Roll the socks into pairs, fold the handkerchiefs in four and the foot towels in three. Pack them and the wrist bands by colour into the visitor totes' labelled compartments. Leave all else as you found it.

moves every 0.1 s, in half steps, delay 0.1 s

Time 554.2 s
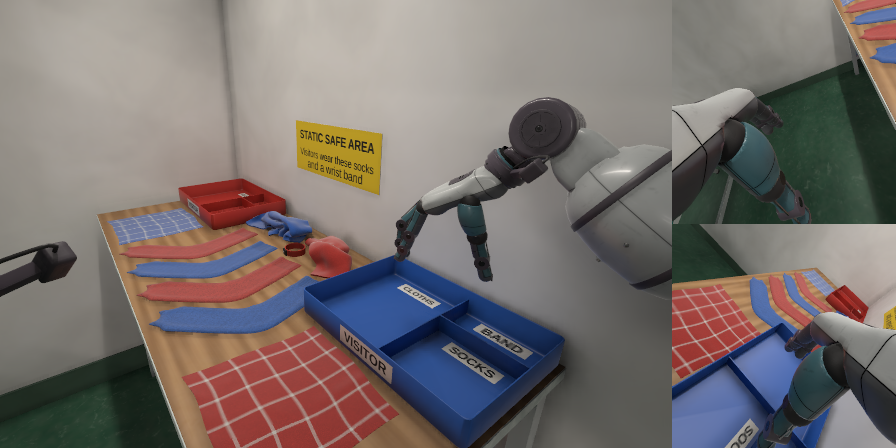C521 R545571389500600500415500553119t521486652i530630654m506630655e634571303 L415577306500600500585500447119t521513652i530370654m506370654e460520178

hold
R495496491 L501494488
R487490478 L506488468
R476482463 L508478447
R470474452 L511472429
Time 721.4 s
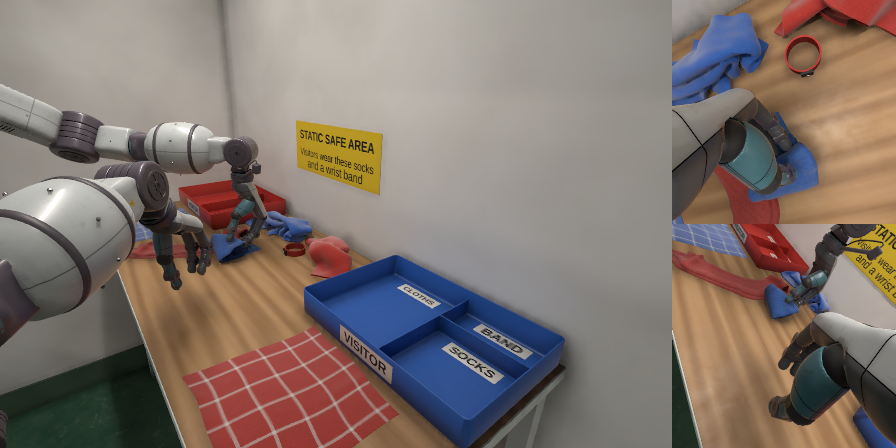C521 R421596422501600501524499597044t521526653i530590655m506590654e404552282 L429607494457577453448437442028t522466653i530418655m506418655e323538504

L502496498502500496500
L502496498502500496500t500499501i500501500
L500498500502500498500t500499500
hold
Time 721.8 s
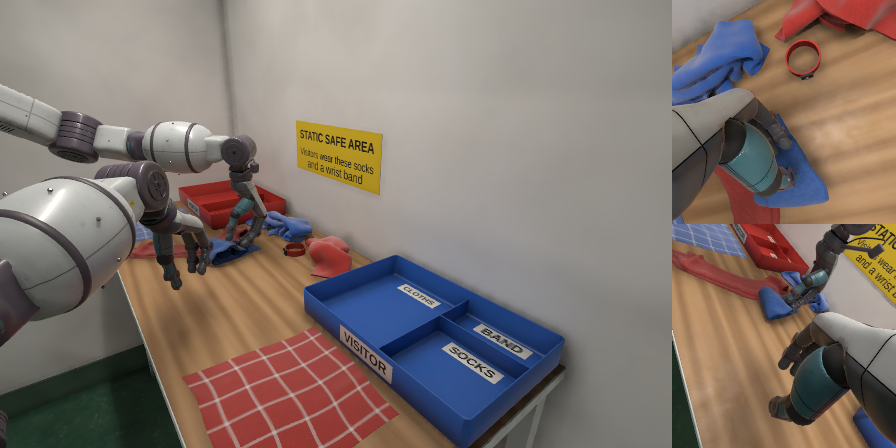C521 R421596422501600501524499597044t521526653i530590655m506590654e404552282 L429606494459579455447439441029t521467653i530418654m506418655e322538504

hold
hold
L504486502504502497500t500502500i500498500m500498500
L507470507509502491500t500505500i500494500m500495500
L509458509514504488500t500509500i500491500m500492500e483482522
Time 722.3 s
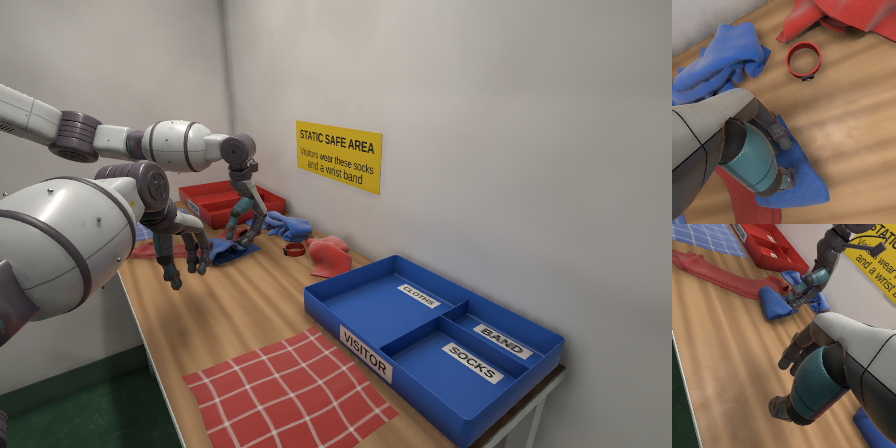C521 R421596422501600501524499597044t521526653i530590655m506590654e404552282 L430603494461582457445442440032t521468653i530416654m506415655e321537506

L503462508516504486500t500510500i500490500m500490500e477484525
L498468502516506484500t500509500i500491500m500491500
L492478497516506482500i500495500
L487484492517504480500
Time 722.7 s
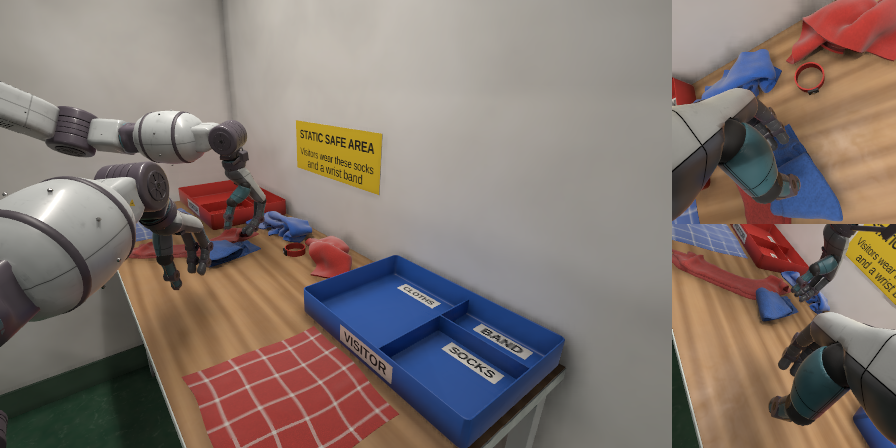C521 R421596422501600501524499597044t521526653i530590655m506590654e404552282 L430597495470590469436457436054t521479653i530404654m506404655e315536511

L481492490519504480500
L477494487519504480500
L480494485517504480500
L479496487517504480500
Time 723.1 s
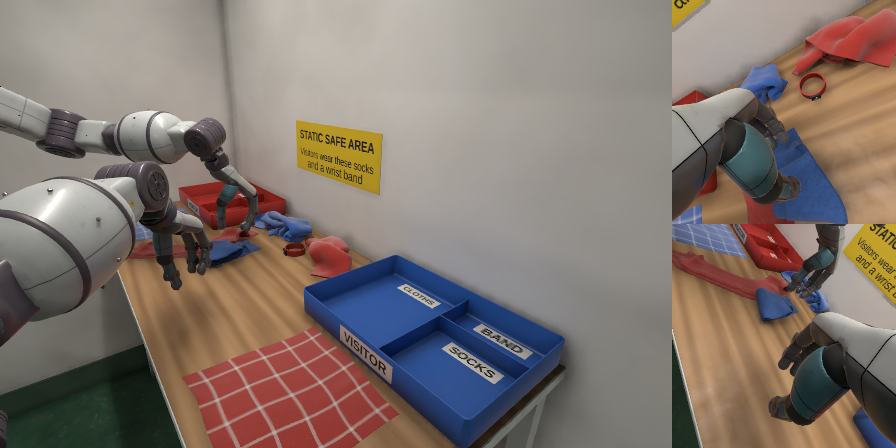C521 R421596422501600501524499597044t521526653i530590655m506590654e404552282 L427595494483597482430476433056t521480653i530404654m506404655e304538514

L479498487516506482500
L479496487518506482500
L479496487519504480500e459504509
L479496487517504480500
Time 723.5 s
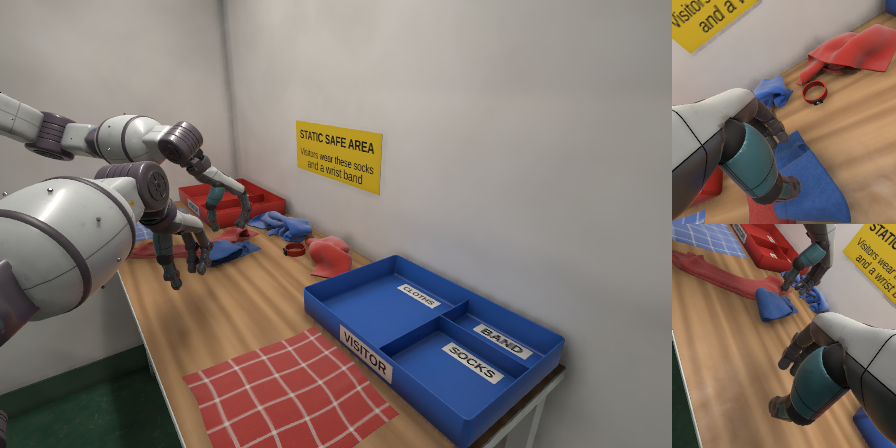C521 R421596422501600501524499597044t521526653i530590655m506590654e404552282 L423595492497600496425495434056t521480653i530404654m506404655e295540516

L479496487517504480500
L478498485519504480500
L479498487519504480500
L481496490516504482500
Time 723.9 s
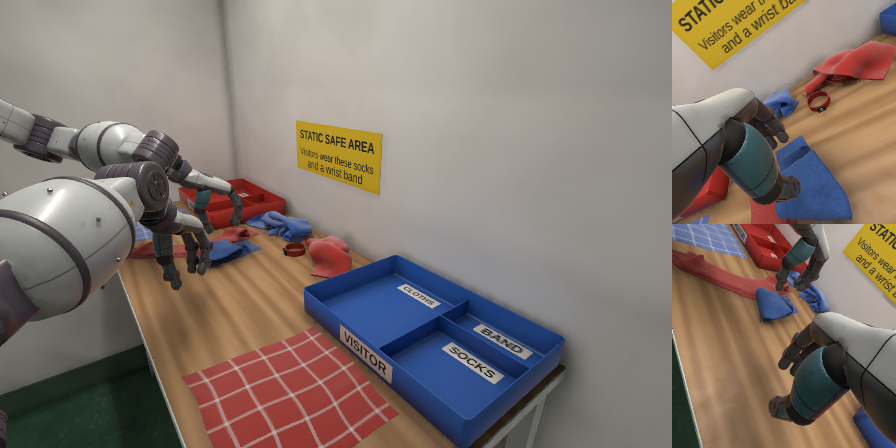C521 R421596422501600501524499597044t521526653i530590655m506590654e404552282 L419593490512599509424515437056t521480653i530404654m506404655e287542517

L485498490514504486500
L487500492511504489500
L491500495507502491500
hold
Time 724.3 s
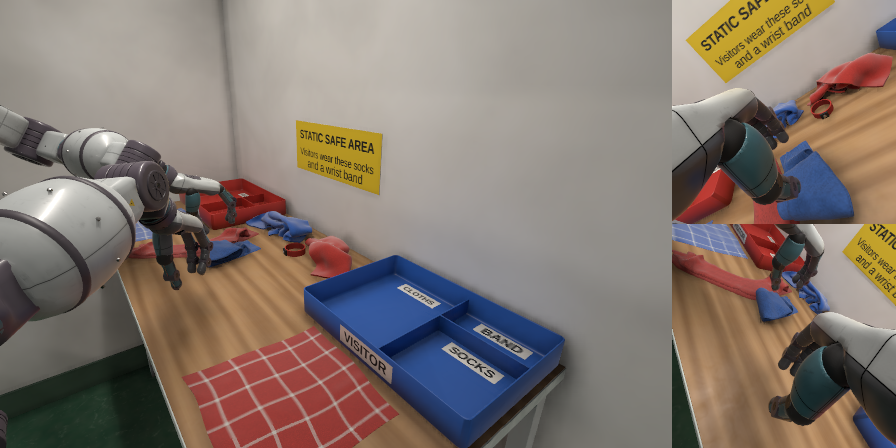C521 R421596422501600501524499597044t521526653i530590655m506590654e404552282 L417593489521596516424527440056t521480653i530404654m506404655e281544517

hold
L502500500
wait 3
Lt506498501i500495500m500499500
Lt535481499i501475499m500486502
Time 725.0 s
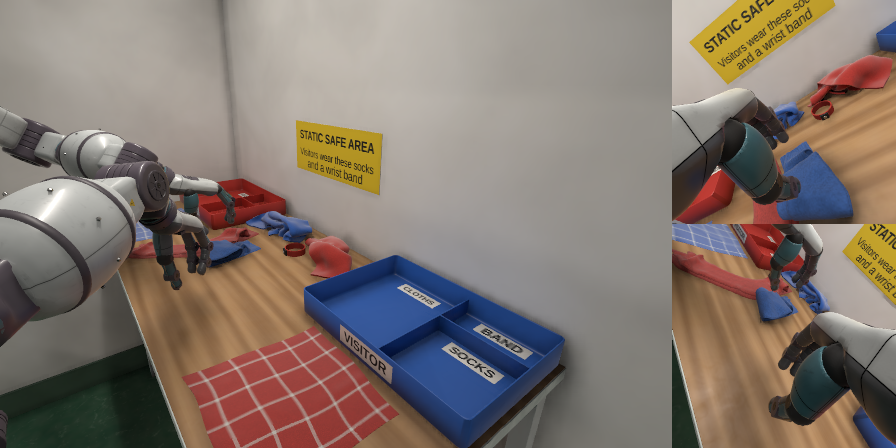C521 R421596422501600501524499597044t521526653i530590655m506590654e404552282 L417593488522596517424527440056t522480653i530404654m506404655e281544516

Lt560454484i504449489m500457501
Lt559430462i507432470m500432489
Lt525421447i506452472m501435477
Lt491436453i504474479m501461478
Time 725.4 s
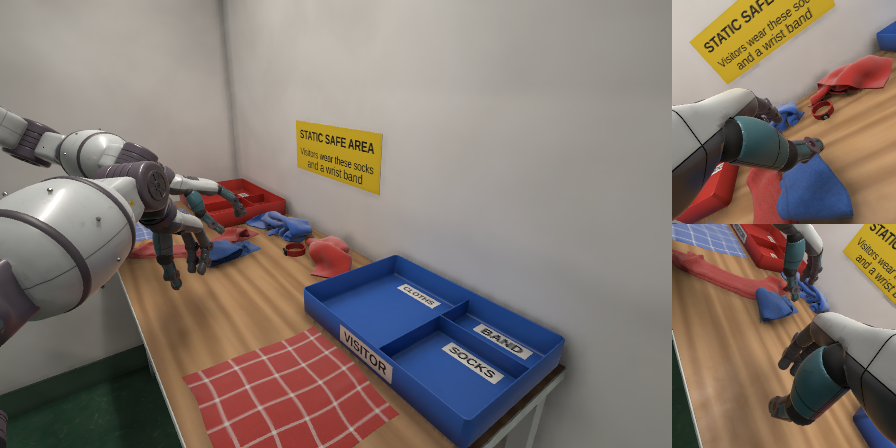C521 R421596422501600501524499597044t521526653i530590655m506590654e404552282 L417593488522596517425527440061t591423629i535340636m506345651e281544516

Lt482464473i501490489m501484488
Lt491487489m500489490
Lt493495497m500492492
L498502500t494497500i500499499m500494493
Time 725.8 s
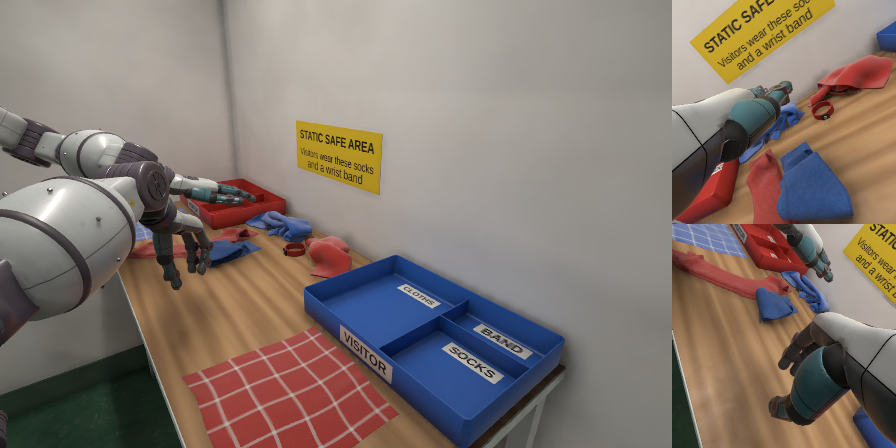C521 R421596422501600501524499597044t521526653i530590655m506590654e404552282 L417593488522596516424527440035t578374591i537324620m506315631e281544516

L494506497m500497497
L493508495
L493508495t500500501
L495508495t501501500
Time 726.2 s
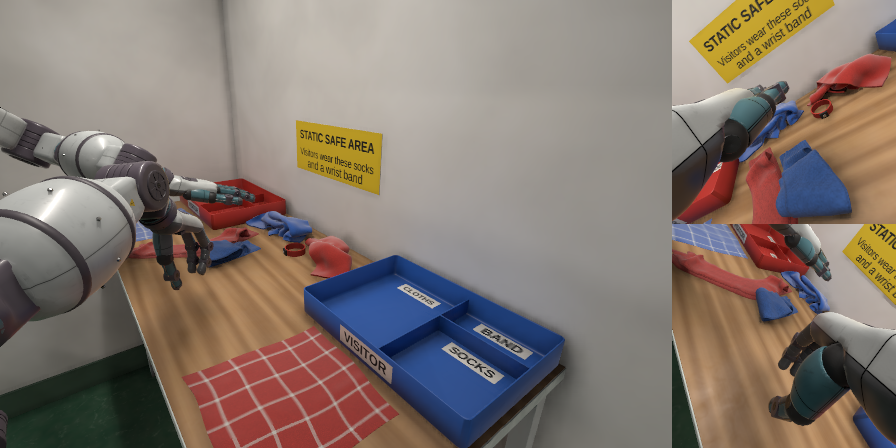C521 R421596422501600501524499597044t521526653i530590655m506590654e404552282 L416594488522596517424527440035t573372592i537323619m506310626e280545516

L493510495t501501500e498498502
L493510495t499500500
L493508495t496498500
L493508493
